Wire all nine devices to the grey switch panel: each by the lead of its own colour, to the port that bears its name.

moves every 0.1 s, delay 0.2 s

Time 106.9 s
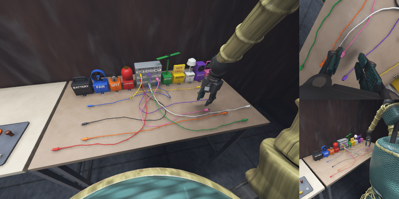C544 R584626379502600502450499586046e575466314 E487544

R545511484500517500500e517506502
R539510485500512499500e517506501
R531509488500507499500
R517504494500503499500
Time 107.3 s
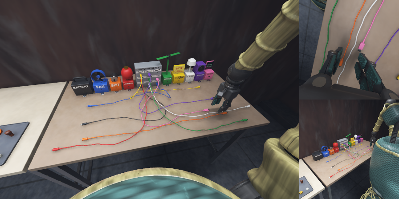C544 R604631371502600501474499597046e584469314 E487544

hold
hold
hold
R499510501499500501475
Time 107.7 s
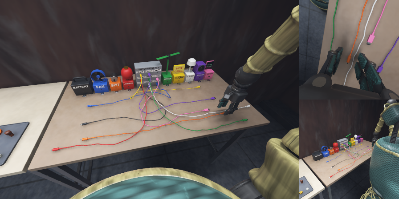C545 R611633369503600501478500598046e589470314 E487544

R499520503499501503500
R500523504
R500520503500500502500
R498514500
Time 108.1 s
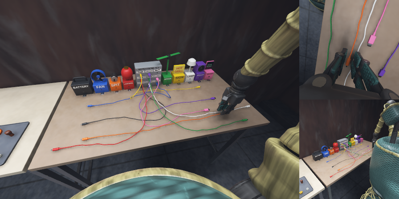C545 R610639370500600500479500598021e591473317 E487544

R499510500
hold
hold
hold
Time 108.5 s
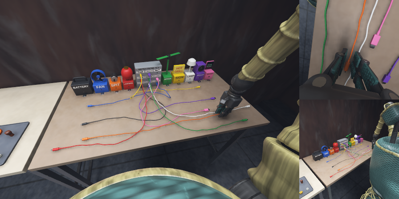C544 R610644371499600500479500598021e595478322 E487544

hold
R500502499500500500479
hold
R500501499499500500500
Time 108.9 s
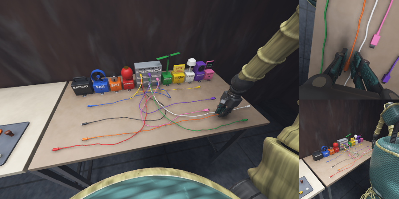C544 R610644371499600501479499598021e595478322 E487544

hold
R498499500
R495488503500497500500
R490476508500493500500
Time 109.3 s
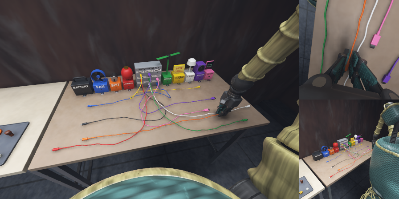C544 R610644370499600500479500598011e595478322 E487544

R484469512500488499500
R480470514500484499500
R478473517500482499500
R479476518500482500500e499492487
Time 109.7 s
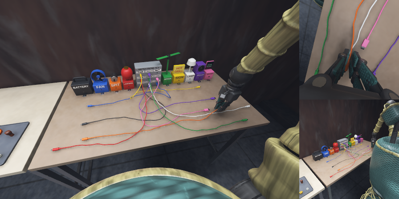C544 R605634375500600500466500594011e591473318 E487544

R477477518500482500500e501494488
R475477518501481500500
R472479517501481500500
R470481516500482500500
